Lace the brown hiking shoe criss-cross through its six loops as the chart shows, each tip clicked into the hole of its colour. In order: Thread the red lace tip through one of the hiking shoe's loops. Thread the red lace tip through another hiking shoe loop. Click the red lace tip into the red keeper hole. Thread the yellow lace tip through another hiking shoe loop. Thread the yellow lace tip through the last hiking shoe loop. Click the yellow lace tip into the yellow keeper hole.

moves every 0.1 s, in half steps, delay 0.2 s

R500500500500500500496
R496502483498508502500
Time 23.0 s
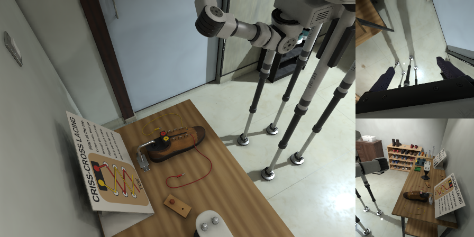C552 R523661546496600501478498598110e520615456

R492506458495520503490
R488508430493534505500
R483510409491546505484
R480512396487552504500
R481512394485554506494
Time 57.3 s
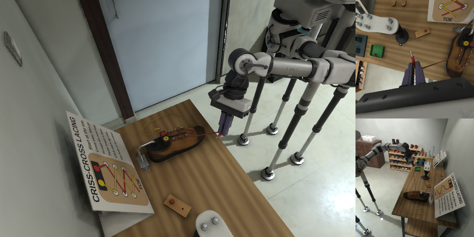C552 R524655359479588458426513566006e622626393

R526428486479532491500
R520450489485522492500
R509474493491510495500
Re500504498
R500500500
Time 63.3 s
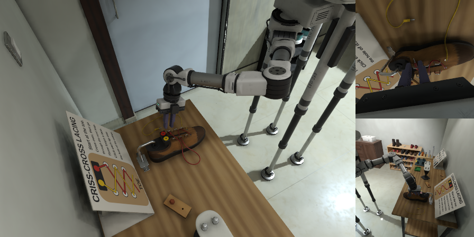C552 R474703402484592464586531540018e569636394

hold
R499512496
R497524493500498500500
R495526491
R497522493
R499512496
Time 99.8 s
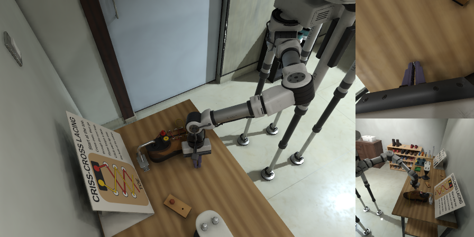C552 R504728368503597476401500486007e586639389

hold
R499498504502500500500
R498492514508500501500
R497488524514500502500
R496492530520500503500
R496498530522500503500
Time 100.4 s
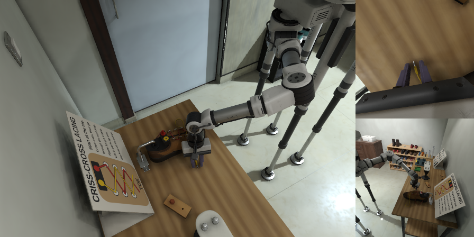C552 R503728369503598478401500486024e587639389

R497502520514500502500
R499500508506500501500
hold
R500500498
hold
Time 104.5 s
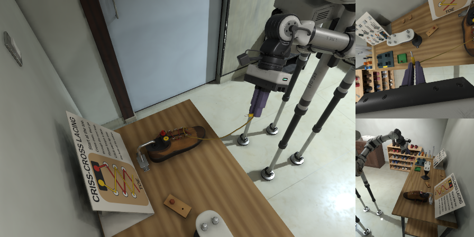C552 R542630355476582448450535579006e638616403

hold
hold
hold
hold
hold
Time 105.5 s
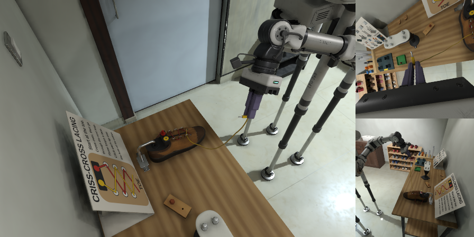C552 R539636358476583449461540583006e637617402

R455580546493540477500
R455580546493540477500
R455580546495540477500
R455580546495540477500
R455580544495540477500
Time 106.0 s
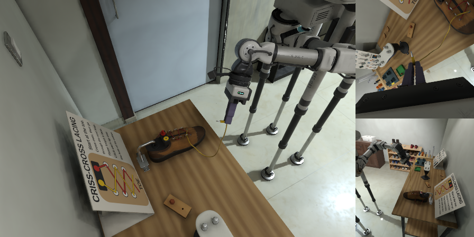C552 R527658370477585452503550587006e631621398

R455580544495540477500
R455580544495540479500
R455580544495540479500
R453576544495538479500
R450568537495528479500
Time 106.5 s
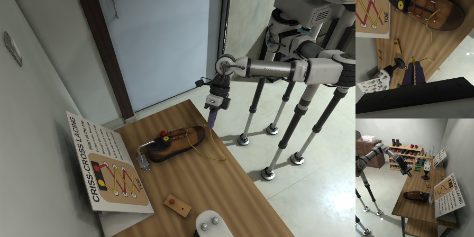C552 R514679382478587456545549575006e618625393

R449558529497518479500
R451546521499510482500
R451536515498502484500
R454532512498498486500
R454530512498498486500
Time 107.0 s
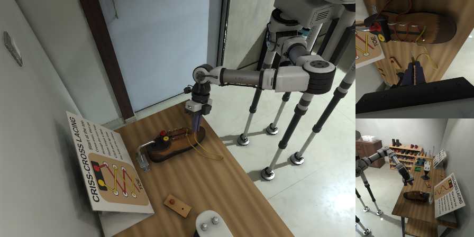C552 R501696391486589457567540563006e597629390

R460526511498498488500
R467520507497498490500
R481510503499498494500
hold
hold
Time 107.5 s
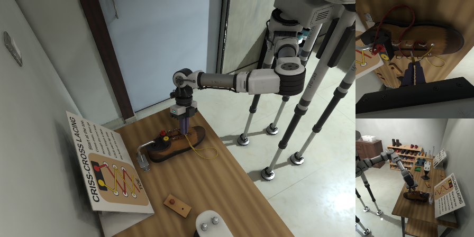C552 R491703393498590455570533563006e577631392

hold
R498500500
hold
R500500500
hold
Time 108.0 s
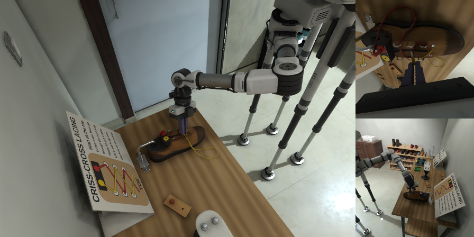C552 R490703393498590456570533564006e576632392

R500502500
R493508505502498500500
R486514512506498501500
R482516516508502501500
R482514516508508503500
R482512512507512505500
R484510510509516505500
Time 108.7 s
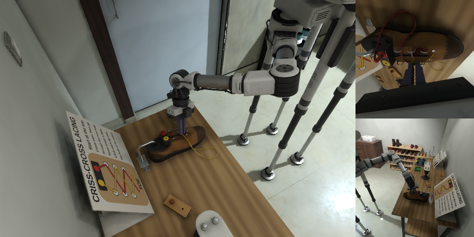C552 R488705395498591459569531565006e574634392

R487508506509522505500
R491506505509526507500e528518490
R492504503507528507500e530516490
R494502501505526507510e527512492
R496502501503516505508
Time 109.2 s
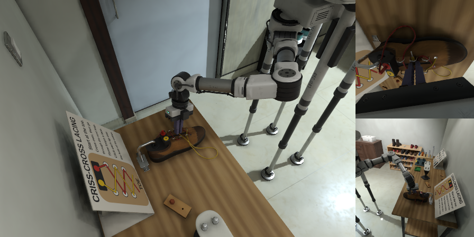C552 R484708398487594467578530555006e577637391

hold
hold
R500496500
R503480507
R506464515498500498503
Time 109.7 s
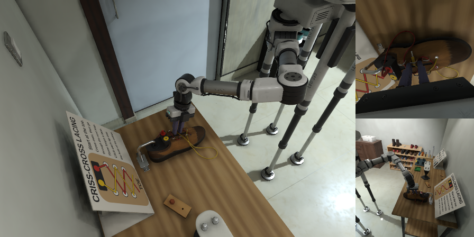C552 R483708398480594472584531545016e581639390

R497476524494502497500
R486498530489504494504
R482510528489502494500
R485510522491502495500
R492504511
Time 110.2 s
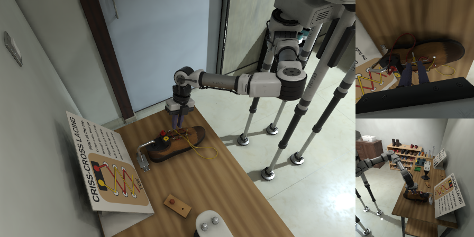C552 R482703403482593468585531543018e577635391

R497502504
hold
hold
hold
R498512498500504500500
R497524493500508500500
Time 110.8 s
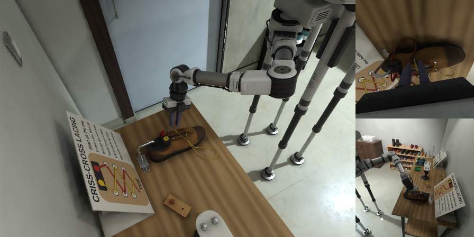C552 R480705406484592464586531541018e572635393

R497526492
R497520493
R499512496
hold
hold
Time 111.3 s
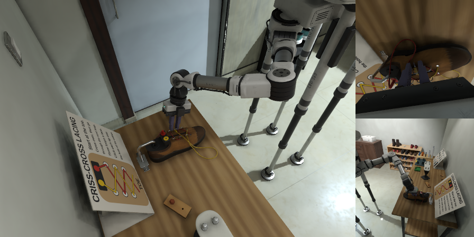C552 R479710404483592465587531538017e572637392

R500502498500500500482
hold
hold
hold
hold
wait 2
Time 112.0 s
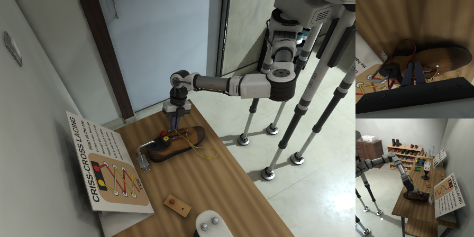C552 R480710404483592465587531538006e572638392

hold
R490506517502500500500
R481510538506500499500
R471508565523494497500
R466506580539488497500
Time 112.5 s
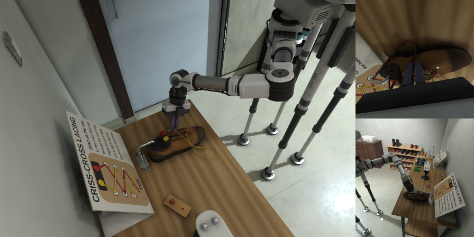C552 R478711406483592466587530538006e572638392

R471526577549484495500
R479552562551484495500
R486566544545488496500e494582501
R492564531535490497500
R496550516520494499500
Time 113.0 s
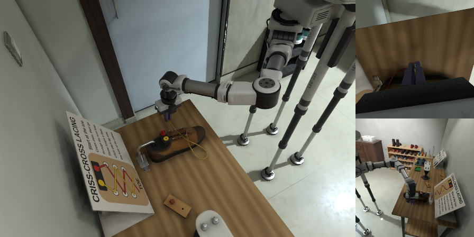C552 R471719424489599501583508556006e563649395

R499534504506498499518
R500518500
hold
hold
hold
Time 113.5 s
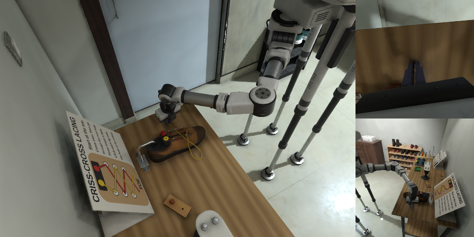C552 R471729427491599513581500559006e563660395

hold
R502500498
R508494489498500498500
R515488478495500495500
R520490473493500495500
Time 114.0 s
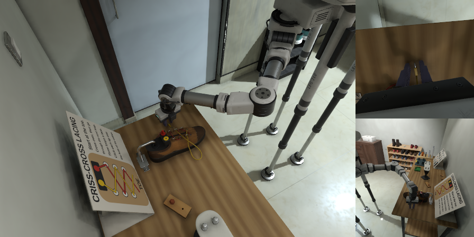C552 R471729427491599513581500559024e563660395

R520498475493500495500
R512500484495500495500
hold
R500500498
hold
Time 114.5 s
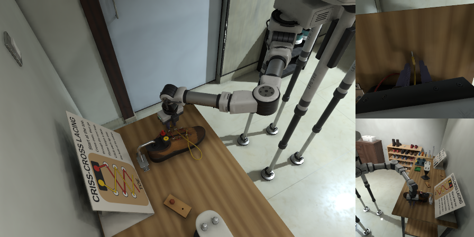C552 R475727422495600507581500559024e565657394

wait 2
R500510498500508500500
R499520496500514500476
R499516496500510500500
R500506500
hold
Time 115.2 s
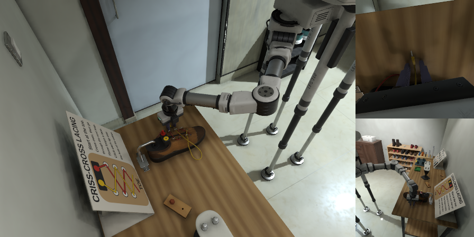C552 R475729421495600508584500555024e565658394

hold
hold
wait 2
R497478504
R495450509500498502500
R495422518497490504500
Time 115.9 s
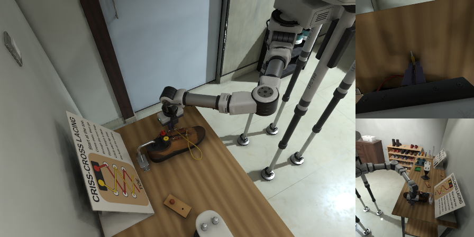C552 R475729421496600508584500554006e565658394

R501406524499480506500
R506400529499468510500
R510400532500456512500
R511398534502450514500e523452495
R512398532502450516500e523452497
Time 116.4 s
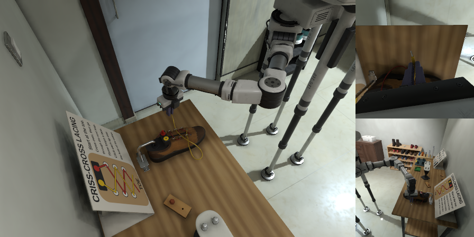C552 R475706427488599504573506568006e567647393

R511400534504450517500
R511400534506450517500
R511398534508450517500
R511398534509452520500
R511398534509452520500
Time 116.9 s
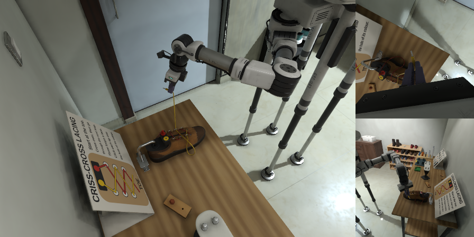C552 R478681435474596499537511592006e573633393

R511398534511452520500
R511398534513454520500e512454514
R511398534515454522500e499480508
R512400532515456522500e493486507
R510406530517458521500e483492508
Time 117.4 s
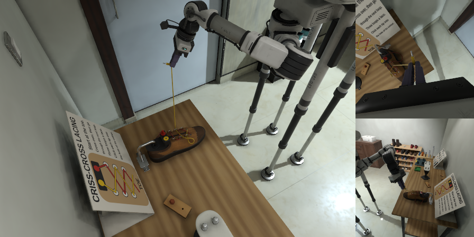C552 R482651445457590492487503599006e578619396

R509424525514468516500e482490510
R506448517510478512500
R501474508505488507500
hold
hold
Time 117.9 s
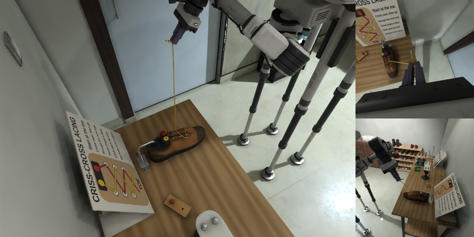C552 R484631451447584488460487591006e575615398

R500502500
hold
hold
hold
hold
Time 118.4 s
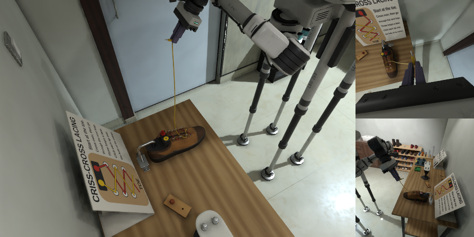C552 R484630451446583488459486590006e575614398

hold
hold
R502522486508488501500
R502546470518476501500
R502564460524470501500
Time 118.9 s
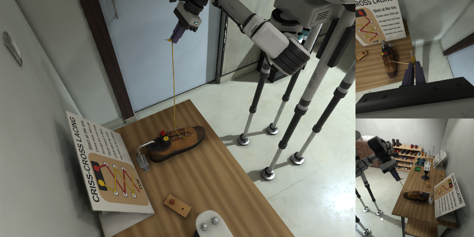C552 R484631451446583488458486590006e575614398

R502572456526466500500
R504574454526462500500
R504576454528462500500
R502576454528462500500
R504576454526460500500
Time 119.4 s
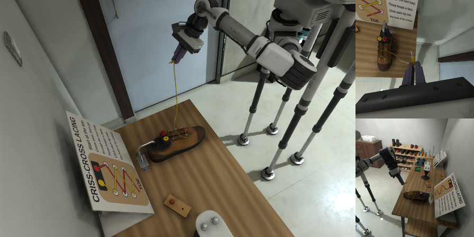C552 R485649440449586491433467567006e582625393

R504574456524460499500e524558485
R502574454527462498500e524560487
R502574454527462498500e523556491
R502574454525460497500
R502574454525460497500
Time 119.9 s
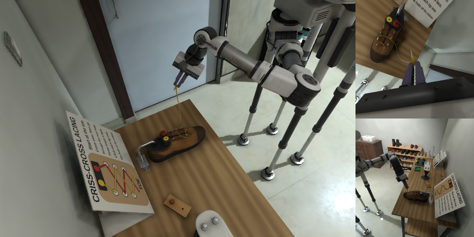C552 R485670427453588495415456528006e589641388

R501574452525464497500
R495568449525472495500
R491558448525482493500
R487546452523492493500
R484538455521498495500
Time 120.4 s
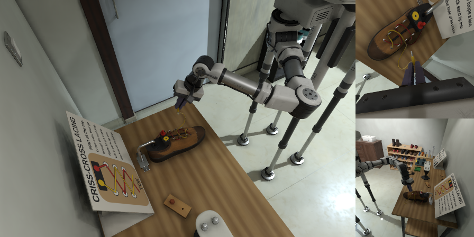C552 R485687416456590501410456493006e595655387

R482532457521502495500
R482528459519504495500
R483524463517504496500
R486520470512502498500
R492510483506502499500
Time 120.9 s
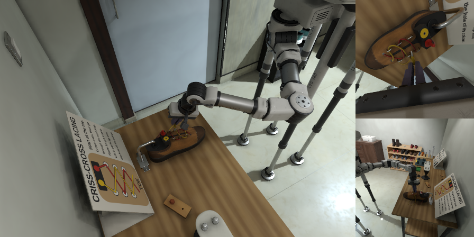C552 R481698404462591519408465483006e592663388

R497502493
R500500498500500500500
R500500500
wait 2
R501508492498500498500
R502516484497498495500
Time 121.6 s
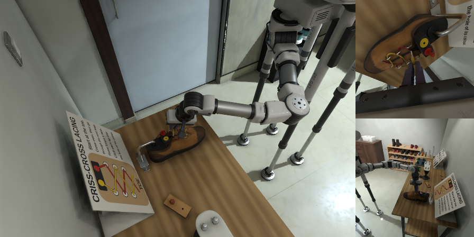C552 R479700400463590525407467482006e589665389

R501518480495496495500
R499514478493492495500
R499512480491488495500
R499510482490484497500
R498508486490478497500
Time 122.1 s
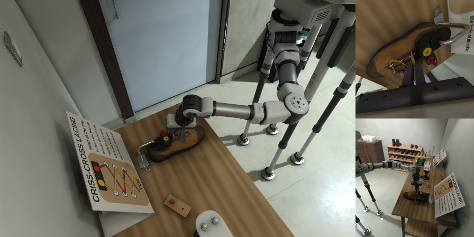C552 R479704395466592519407470479006e589665389

R497506490490474497500
R497504493490474499500
R497502493492474499510
R499502496494484499508
hold
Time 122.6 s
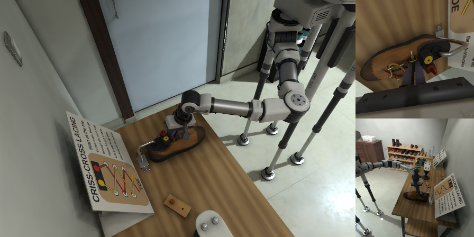C552 R478706392466594504413470462006e589662388

hold
hold
hold
R502496498
R508480499
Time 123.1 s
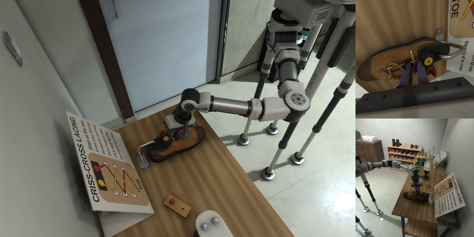C552 R478706392466594500414469459014e588661388

R517464496502498500503
R521476483508498503500
R519500468511498506504
R515512466511498506500
R512510473509498505500
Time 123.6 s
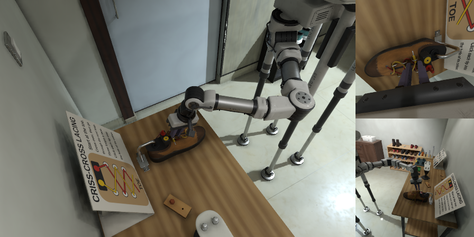C552 R482701389465593503415469457018e591659388

R508506487
R503502494
hold
hold
hold
R494510501500498500500
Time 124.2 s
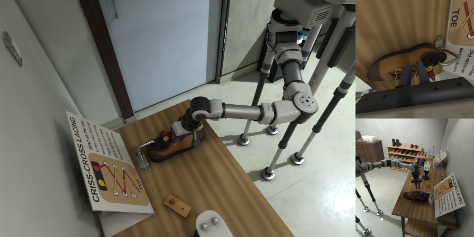C552 R484703384462592508416469454018e595663388

R488522502500496500500
R488524502
R490520503
R494512501
hold
hold
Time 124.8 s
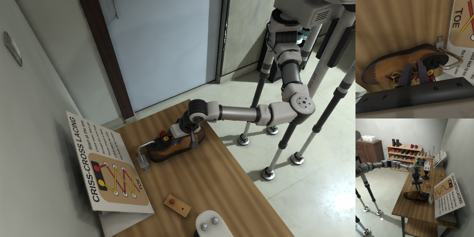C552 R482707384462592507417469453018e594665388

R500500500500500500482
hold
hold
hold
hold
hold
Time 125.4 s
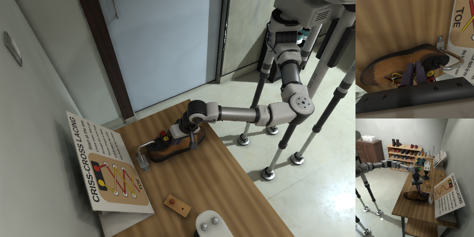C552 R481708385462592507417469453009e593665388

hold
hold
R508504483498502500500
R515508468496508499500
R518504460491524495500
R518498460483540492500
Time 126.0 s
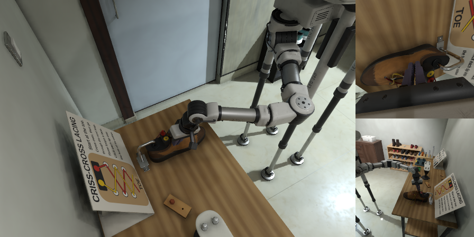C552 R481708384462592507417469453006e594665388

R516496460481546491500
R516500460481548489500
R513504463479548489500
R511510465479548491500
R509520467479548491500
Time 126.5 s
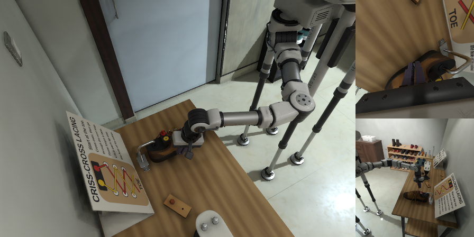C552 R486709373470595506405471489006e592661388

R507528467479550489500
R504532468479550489500
R502534470479548491500
R502536470481548489500
R500536470481548489500
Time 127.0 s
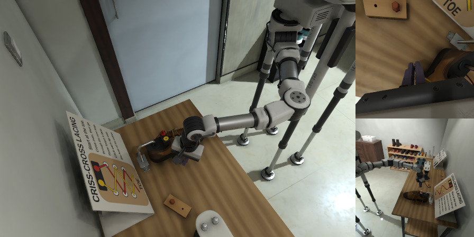C552 R488714364481598499409482537006e587659388

R500540474483544490500
R501542478487536490500
R502536488493520495500
R501528496496506497518
R502516500
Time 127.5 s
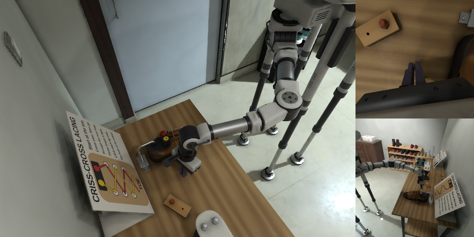C552 R489725356488599490431498572006e582660389

R500506500500500500500
hold
R500498500500500502500
R503492505490500511500
R509486507481500520500e566506491
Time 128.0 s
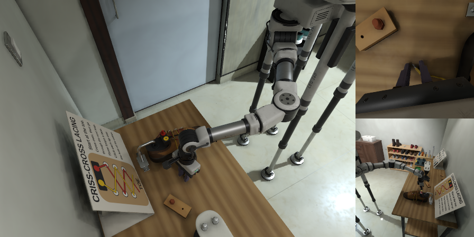C552 R489729356488599489433500574024e582662389

R513488510474500529500e586518494
R511494510469500536500e593526499
R508496511466500538500e590530505
R508496511471500536500e574534508
R505496509483502522500
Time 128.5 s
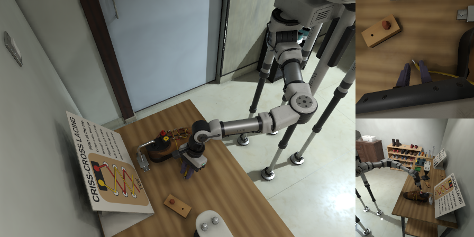C552 R491726357469591471433501574024e599664388

R502498502493502507500
R500500500498500502500
hold
hold
hold
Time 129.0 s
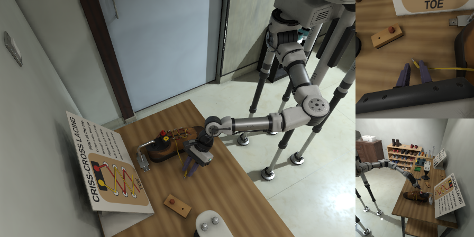C552 R492726359454579459433500574024e609669389

R500502502504484501500
R499502504508468503500
R497502506507460507500
R497502506505460507500
R499502506503460507500
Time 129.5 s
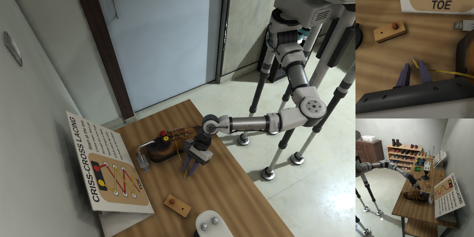C552 R492726359458579456425497566024e607671389

R499502504501464508500
R496508497501474506500
R495512493502486502476
R497510493500494500500
hold
